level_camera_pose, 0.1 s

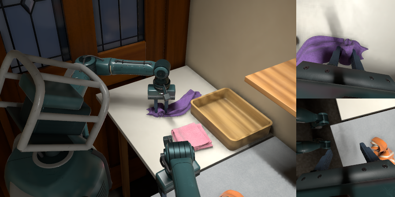R 85 774 580, 5 96 27, 87 -17 46, 80. L 57 895 1075, 0 100 1, -100 0 2, 29. Base. Camera 1731, 0 61 79, 100 0 0
R521694395505596527587483546080 L514724519500600501400500502029 B500500500

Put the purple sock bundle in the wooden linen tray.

L516725519500600501400499502021
